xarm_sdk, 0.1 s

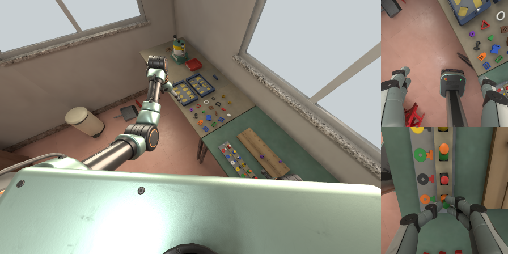R 181 -410 51, 3 -4 -100, 60 -80 5, 5, tips 0 -12 146, 12 9 147, -12 12 148. L 598 164 262, 0 0 -100, 0 -100 0, 126, tips 0 75 145, 12 -74 147, -12 -74 147. Base. Camera 117 2 853, 47 2 -88, 5 -100 0
right.set_servo_cartesian([181.1, -409.9, 51.4, 177.2, -0.1, 37.1])
right.set_gripper_position(34)
right.move_thumb(0.0, -11.6, 146.2)
right.move_index(11.5, 9.4, 146.6)
right.move_middle(-11.5, 11.5, 147.5)
left.set_servo_cartesian([598.4, 164.4, 261.5, -179.9, 0.1, 0.0])
left.set_gripper_position(850)
left.move_thumb(0.0, 75.1, 145.4)
left.move_index(11.5, -74.1, 146.5)
left.move_middle(-11.5, -74.1, 146.5)
base.move(0.0, 0.0, 0.0)

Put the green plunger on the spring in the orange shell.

right.set_servo_cartesian([181.4, -409.8, 51.7, 177.2, -0.2, 37.1])
right.set_gripper_position(0)
right.move_thumb(0.0, -8.9, 145.3)
right.move_index(11.5, 8.6, 146.2)
right.move_middle(-11.5, 8.5, 146.6)
left.set_servo_cartesian([598.2, 164.5, 261.7, -180.0, 0.1, 0.0])
base.move(-0.1, -0.3, 0.0)
